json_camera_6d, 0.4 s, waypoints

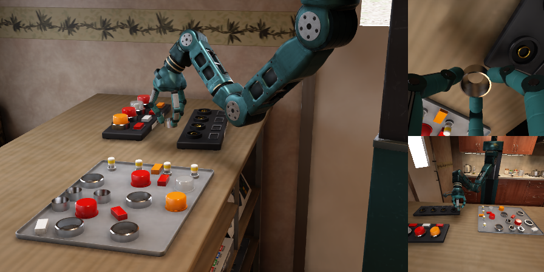R -99 -50 1646, 0 95 32, 99 4 -14, 34, tips 0 -26 152, 22 12 152, -22 12 152. Base. Camera 1405, -1 -95 -31
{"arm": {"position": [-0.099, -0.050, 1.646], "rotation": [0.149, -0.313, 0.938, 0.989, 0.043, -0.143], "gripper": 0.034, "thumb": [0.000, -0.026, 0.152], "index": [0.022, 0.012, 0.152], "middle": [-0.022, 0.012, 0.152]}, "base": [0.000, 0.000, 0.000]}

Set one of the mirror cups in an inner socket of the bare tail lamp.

{"arm": {"position": [-0.038, -0.088, 1.752], "rotation": [0.388, -0.297, 0.872, 0.921, 0.120, -0.370], "gripper": 0.019, "thumb": [0.000, -0.015, 0.148], "index": [0.009, 0.003, 0.145], "middle": [-0.009, 0.004, 0.145]}, "base": [0.000, 0.000, 0.000]}
